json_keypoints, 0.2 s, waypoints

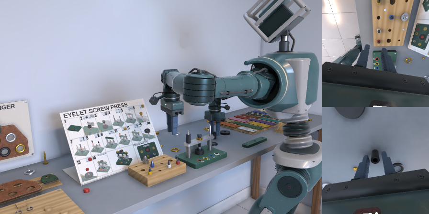R 405 -170 36, -1 0 -100, -96 26 1, 31. L 347 331 196, 0 -2 -100, 86 -50 1, 29. Base. Camera -272 1241 540, 58 -78 -22, -81 -59 -3
{"right": {"points": [406.8, -169.5, 156.3, 430.1, -176.7, 36.0, 380.9, -163.2, 36.5]}, "left": {"points": [347.0, 333.3, 315.8, 367.9, 319.1, 196.0, 325.7, 343.8, 195.7]}, "base": [0.0, 0.0, 0.000]}

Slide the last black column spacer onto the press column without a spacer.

{"right": {"points": [406.6, -168.5, 151.1, 430.1, -177.1, 31.0, 380.9, -163.7, 31.2]}, "left": {"points": [346.6, 333.6, 315.4, 367.6, 319.4, 195.6, 325.3, 344.1, 195.3]}}
